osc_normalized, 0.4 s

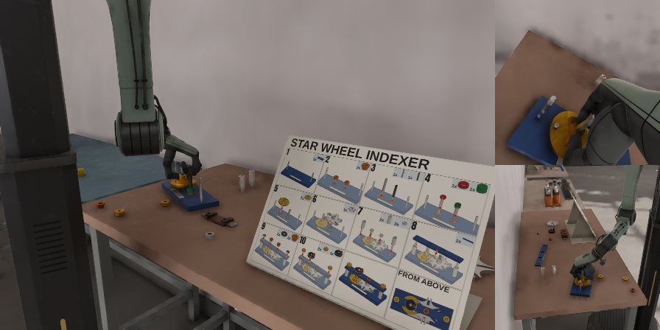R 302 363 47, 0 0 -100, 100 -9 0, 12, tips 22 32 129, 24 74 131, 8 52 89, -13 49 80. Base. Camera -124 -821 442, 47 84 -27, 87 -49 -1

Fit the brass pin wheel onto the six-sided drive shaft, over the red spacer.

[0.000, 0.000, 0.000, 0.000, 0.000, 0.000, 1.00, 0.006, 0.054, -0.018, 0.012, -0.051, -0.022, 0.002, 0.000, -0.033, 0.000, 0.002, -0.032, 0.000, 0.000, 0.000]
